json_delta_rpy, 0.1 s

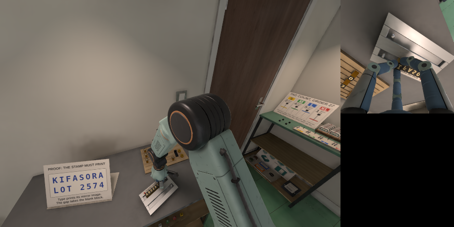R 404 101 46, -1 -1 -100, -34 94 -1, 12, tips 0 -7 145, 15 7 146, -16 9 146. Base. Camera 54 178 726, 80 -31 -52, -36 -93 0

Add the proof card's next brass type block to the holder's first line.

{"arm": {"position": {"x": -0.1, "y": 0.1, "z": -2.2}, "grip": 0.00, "thumb": {"thumb_x": 0.0, "thumb_y": -0.7, "thumb_z": 1.0}}}
